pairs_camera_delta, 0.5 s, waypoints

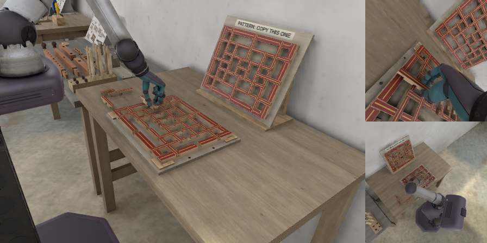R -119 -74 1105, -4 95 30, 81 -14 57, 9, tips 15 34 125, 24 58 126, 6 59 125, -10 43 55, -22 42 51. Base. Camera 1377, 3 -86 -50

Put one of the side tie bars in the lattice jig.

position x=+2 y=+4 z=+2 rotation rx=-0.2 ry=+0.5 rz=+0.1 grip=-9 thumb thumb_x=+2 thumb_y=+14 thumb_z=-5 index index_x=-2 index_y=-7 index_z=-2 middle middle_x=+0 middle_y=-6 middle_z=-3 ring ring_x=+0 ring_y=+0 ring_z=+0 little little_x=+0 little_y=+0 little_z=+0 | base forward=+0 left=+0 turn_left=+0.0
